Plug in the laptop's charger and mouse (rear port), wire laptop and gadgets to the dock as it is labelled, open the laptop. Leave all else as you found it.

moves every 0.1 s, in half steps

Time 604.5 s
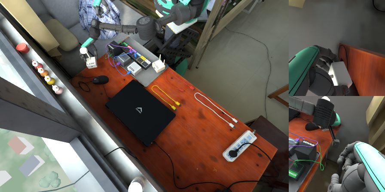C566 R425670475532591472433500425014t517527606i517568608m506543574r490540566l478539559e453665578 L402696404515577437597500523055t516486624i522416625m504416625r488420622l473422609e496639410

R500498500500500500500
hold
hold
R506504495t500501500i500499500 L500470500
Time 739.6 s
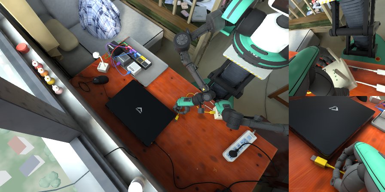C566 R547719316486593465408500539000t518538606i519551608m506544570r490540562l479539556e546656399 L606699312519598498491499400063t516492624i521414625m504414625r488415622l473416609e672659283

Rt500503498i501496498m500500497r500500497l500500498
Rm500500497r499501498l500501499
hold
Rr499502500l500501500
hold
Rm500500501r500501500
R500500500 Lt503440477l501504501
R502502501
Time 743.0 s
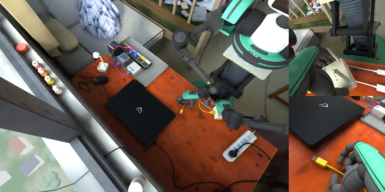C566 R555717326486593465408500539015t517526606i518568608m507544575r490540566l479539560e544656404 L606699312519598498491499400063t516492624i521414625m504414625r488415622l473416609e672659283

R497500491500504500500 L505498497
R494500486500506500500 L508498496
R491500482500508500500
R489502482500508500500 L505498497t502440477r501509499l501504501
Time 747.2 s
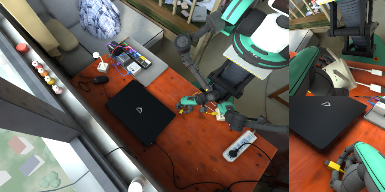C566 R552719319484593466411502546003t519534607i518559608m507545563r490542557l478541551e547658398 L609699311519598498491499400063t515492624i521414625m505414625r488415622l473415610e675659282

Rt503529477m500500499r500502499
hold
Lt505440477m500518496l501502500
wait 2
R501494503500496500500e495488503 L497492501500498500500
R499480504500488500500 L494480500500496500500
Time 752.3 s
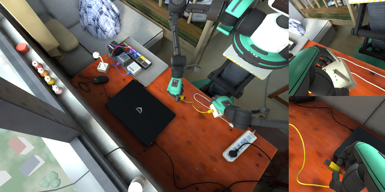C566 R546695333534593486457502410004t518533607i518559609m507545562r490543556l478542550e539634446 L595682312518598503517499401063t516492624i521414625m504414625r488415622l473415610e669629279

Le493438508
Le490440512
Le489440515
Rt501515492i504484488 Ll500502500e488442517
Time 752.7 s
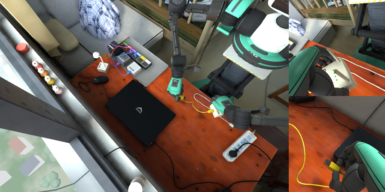C566 R546695333534593486457502410004t518533607i518559609m507545562r490543556l478542550e539634446 L595681312519598503517500402063t516492624i521414625m504414625r488415622l473415610e667616281

hold
L503500499
hold
Ll501503501
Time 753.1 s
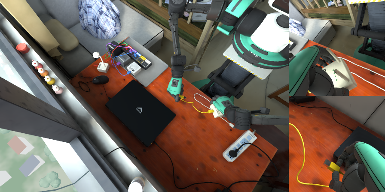C566 R546695333534593486457502410004t518533607i518558609m507545562r490543556l478542550e539634446 L596681312519598503517500402063t516492624i521414625m504414625r488415622l473416610e666612282

hold
hold
Re501520503
Re503538503
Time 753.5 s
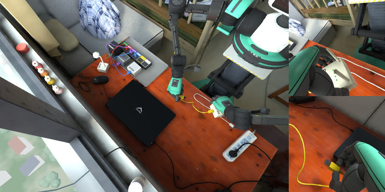C566 R546695333534593486457502410004t518533607i518558609m507545562r490543556l478542550e539635446 L596682312519598503517500402063t516492624i521414625m504414625r488415622l473416610e666612282

Re505542506
Re506540502
Re508540502
Re508542500
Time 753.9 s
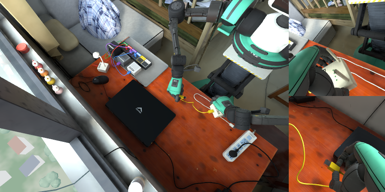C566 R546694332534593486457502410004t518533607i518558609m507545562r490543556l478542550e540644447 L596681312519598503517500402063t516492624i521414625m504414625r488415622l473416610e667612282

Re508542500
Re511544499
Re512544495
R502500501e514548496
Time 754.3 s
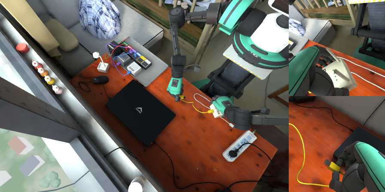C566 R546694332534593485457502410004t518533607i518558609m507545562r490543556l478542550e542653447 L595681311519598503517500402063t516492624i521414625m504414625r488415622l473416610e667612282

Re517554493 Lt504440477l501502500
Re520556489
Re523556486
Re526560483
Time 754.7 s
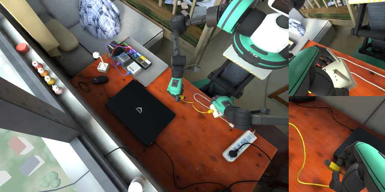C566 R546695332534593485456502410004t518533607i518558609m507545562r490543556l478542550e546665445 L596681312519598503517500402063t515492624i521414625m504414625r488415622l473416610e667612282

Re527556481
hold
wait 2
R502500501
hold
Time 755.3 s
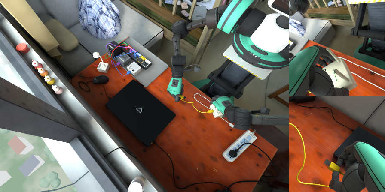C566 R546694332534593485456502410004t518533607i518558609m507545562r490543556l478542550e550672443 L596681312519598503517500402063t515492624i521414625m504414625r488415622l473416610e667612282

R500490500499498502500 L497498501
R499470502499494504500 L492496504498496499500
R499456504496490511500 L488494505498492499500
R500458506494484519500 L486494504499490502500
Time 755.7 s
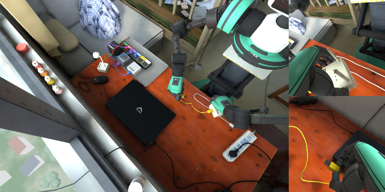C566 R546690333531594485460499408004t518533607i518558609m507545562r490543556l478542550e549670443 L594681312519598503520499402063t515492624i521414625m504414625r488415622l473416610e666612282

R500468508494478525500 L486496506501488503500
R498474508494476527500 L484494505502486501500
R498480508491476529500 L481494507500484500500
R497484510489476528500t501514493i504483488 L479494508499484502500
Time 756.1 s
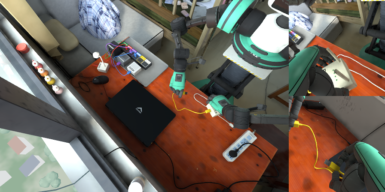C566 R545684334515598484477487404004t518533607i518558609m507545562r490543556l478542550e548667446 L590680313518598505530499405063t515492624i521414625m504414625r488415622l473416610e665612283

R499486510492476527500 L479494508499484502500
R499488510492478527500 L479494508500484500500
R500490508492478527500 L479494506500484500500
R497492510492476527500 L477494507500484500500
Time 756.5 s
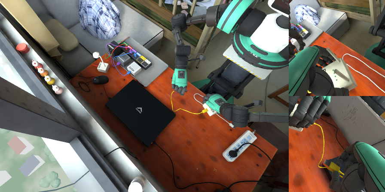C566 R544682336499598478497478402004t518533607i518558609m507545562r490543556l478542550e548664450 L586680315517598507541499409063t515492624i521414625m504414625r488415622l473416610e664611283

R497490510492476527500 L477492507499484502500
R499492510492476527500 L479492508499484502500e494488506
R497492510491478529500 L479492506500484500500e496486507
R499494510491478529500 L479494506500484500500
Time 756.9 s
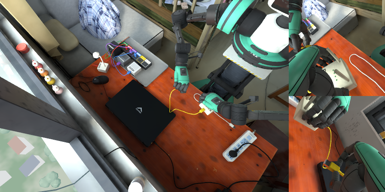C566 R543680337486595471516474405004t518533607i518558609m507545562r490543556l478542550e549661456 L581679316517598508550499413063t515492624i521414625m504414625r488415622l473416610e662609285

R499494510492476527500 L479494508499484502500
R496498511492476527500 L479496508501484503500
R495494509492476527500 L477492506502484501500
R497496510492476527500 L479494506500484500500
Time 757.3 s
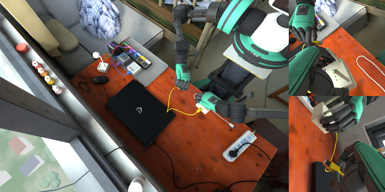C566 R541679339471587460540473412004t518533607i518558609m507545562r490543556l478542550e550657461 L576678317515598511561500421063t515492624i521414625m504414625r488415622l473416610e661608286

R497496510492476527500 L479494508499484502500
R496496511491478529500 L479492508499482502500
R496496511491478529500 L479492508500482500500
R496496511492476527500 L479494508500484500500
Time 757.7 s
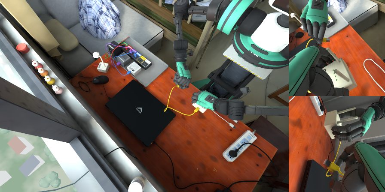C566 R540678341463579450557477421004t518533607i518558609m507545562r490543556l478542550e551652466 L572677319514598512569499428063t515492624i521414625m504414625r488415622l473416610e659606287

R495496509492476527500 L479494508500484500500
R495496509494476527500 L479494506499484502500
R495498511493476529500 L479492508499484502500
R495496511491476529500 L479492508500484500500
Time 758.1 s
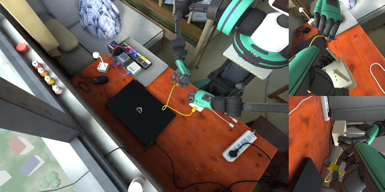C566 R539677342458566438575487435004t518533607i518558609m507545562r490543556l478542550e552648469 L567676320512598514578499438063t515492624i521414625m504414625r488415622l473416610e657604289

R495496511491476529500 L479492508500484500500
R495496511492476527500 L479494506499484502500
R495498511492476527500 L481494507499486502500
R495498509491476529500 L486494504500490500500t503440477
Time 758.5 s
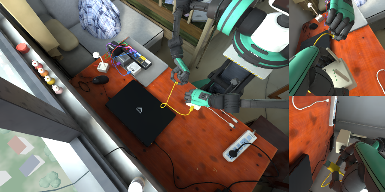C566 R538676344458553426586498450004t518533607i518558609m507545562r490543556l478542550e554648472 L562675322510598515585499447063t515492624i521414625m504414625r488415622l473416610e655602291

R495498509492480527500 L488496505500492500500
R496498507493484521500 L491496503500492500500
R496498505496488513500 L492496504500492500500
hold
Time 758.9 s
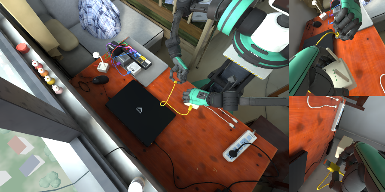C566 R537675345460542418591510461004t518533607i518558609m507545562r490543556l478542550e556652472 L560674323510598516588499452063t515492624i521414625m504414625r488415622l473415610e654600293

hold
hold
B501497498
B503489492
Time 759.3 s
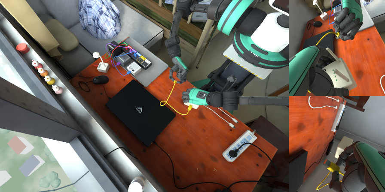C566 R536675346460542418591510461004t518533607i518558609m507545562r490543556l478542550e556652473 L559674323509598516588499452063t515492624i521414625m504414625r488415622l473415610e653600293

L497498501 B506476483
B509462474
B512451466
B514443461
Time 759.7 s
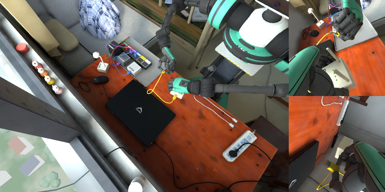C566 R521675362455542421588510455004t518533607i518558609m507545562r490543556l478542550e549652487 L542674337510598515585499447063t515492624i521414625m504414625r488415622l473415610e634600301

R497500503500500500500 B514439458
R502498501 B514439458
B513442460
B512449464
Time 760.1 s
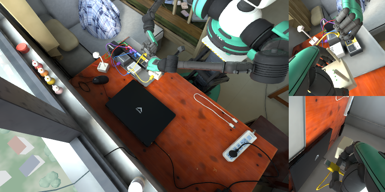C566 R492675397445542428582510443004t518533607i518558609m507545562r490543556l478542550e538652514 L510674370513598513577499436063t515492624i521414625m504414625r488415622l473415610e600600319

B510458470
B508470478
B504483488
hold
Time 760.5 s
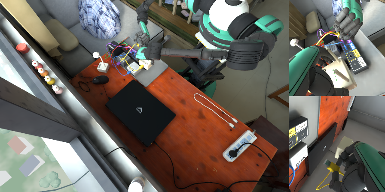C566 R482675413441542431578510439004t518533607i518558609m507545562r490543556l478542550e534652530 L498675385514598512573498431063t515492624i521414625m504414625r488415622l473415610e582600331

hold
hold
hold
hold
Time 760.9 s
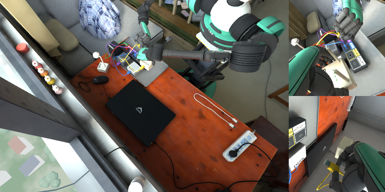C566 R483675412441542431578510439004t518533607i518558609m507545562r490543556l478542550e534652529 L500674384513598513573499432063t515492624i521414625m504414625r488415622l473415610e583600331

hold
hold
hold
hold
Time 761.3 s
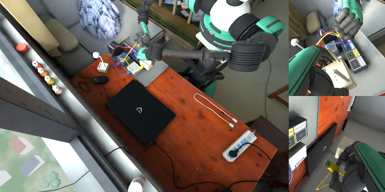C566 R483675412441542431578510439004t518533607i518558609m507545562r490543556l478542550e534652530 L499674384513598513573499432063t515492624i521414625m504414625r488415622l473415610e583600331

hold
R499514502 L500518500
R500528500 L500538500
R500536500 L498558499
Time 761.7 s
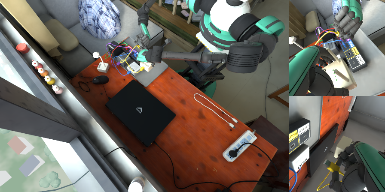C566 R483679412441542431578510439004t518533607i518558609m507545562r490543556l478542550e535654529 L499680384513598513573499432063t515492624i521414625m504414625r488415622l473415610e582602331

R498534499 L496564499
R498536499 L498558499
R498532499 L500542500
R502520501 L500522500
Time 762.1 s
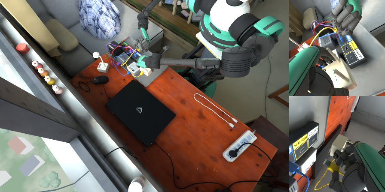C566 R483686412441542431578510439004t518533607i518558609m507545562r490543556l478542550e536659528 L499691384514598513573499432063t515492624i521414625m504414625r488415622l473415610e579608331

hold
hold
hold
hold
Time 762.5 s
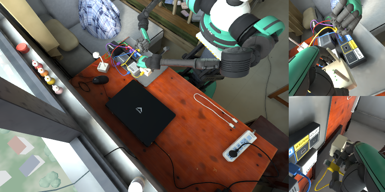C566 R483686412441542431578510439004t518533607i518558609m507545562r490543556l478542550e536659528 L499691384513598513573499432063t515492624i521414625m504414625r488415622l473415610e578609331

hold
R500498500
R497498501
hold
R500498500
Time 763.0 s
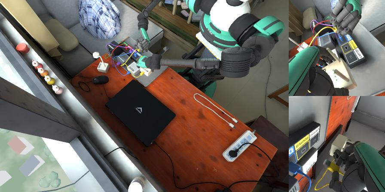C566 R482686412441542431578510439004t518533607i518558609m507545562r490543556l478542550e536659528 L499691384513598513573499432063t515492624i521414625m504414625r488415622l473415610e578609331

hold
Rt500514494i504483487
R501506498496502501500
R502516494491504503500e515520500
R500530492485506508500e525540495
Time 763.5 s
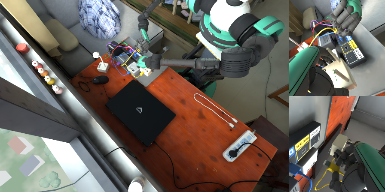C566 R482687411439539431577509437004t517533607i518558608m507545562r490543556l478542550e538661528 L499691384513598513573499432063t515492624i521414625m504414625r488415622l473415610e578609331

R502540488480508511500e540562487
R502546488478508510500e551576478
R503546490479508508500e555576471
R502544494483506507500e546562473
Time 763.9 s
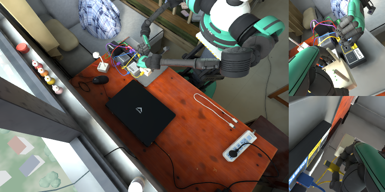C566 R482696409433525430573504432004t517533607i518558608m507545562r490543556l478542550e547675524 L499691384513598513573499432063t515492624i521414625m504414625r488415622l473415610e578609331

R503534497491502508500e534542479
R502520501496500505500e519522487
hold
hold
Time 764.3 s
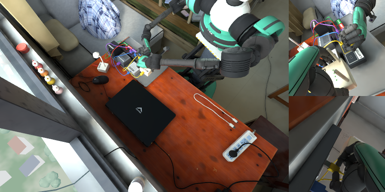C566 R482701409432519429572503431004t517533607i518558608m507545562r490543556l478542550e552681521 L499691384513598513573499432063t515492624i521414625m504414625r488415622l473415610e578609331

hold
hold
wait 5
R500500500497500497500t502515493
R500500500492500493500 Lt505440477r500509499l500502500
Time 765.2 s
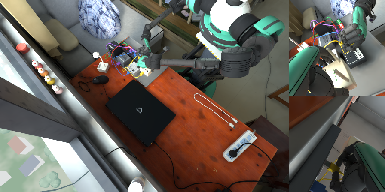C566 R482700409432519429572503431004t517533607i518558608m507545562r490543556l478542550e552682521 L499691384513598513573499432063t515492624i521414625m504414625r488415622l473415610e578609331

R500500500491500495500
R500502500
R500504500 Ll500503501
hold
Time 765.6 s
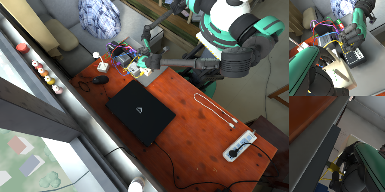C566 R482701409432518428572498431004t517532607i518558608m507545562r490543556l478542550e554684519 L499691384513598513573499432063t515492624i521414625m504414625r488415622l472416610e578609331

R502502501
R502504501
Ll501501500
R500502500t502516492
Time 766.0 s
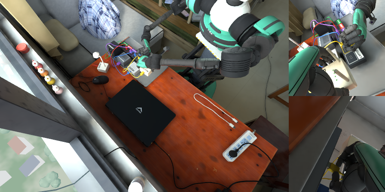C566 R482702409432518429572498431005t517532608i519558608m507545562r490543556l478542550e554684519 L499691384513598513573499432063t516492624i521414625m504414625r488415622l472416610e578609331

R502502501t503519490i504482487
R502502501t503518490i504483487
Rt503521488i504480485
Rt504524485i506478482
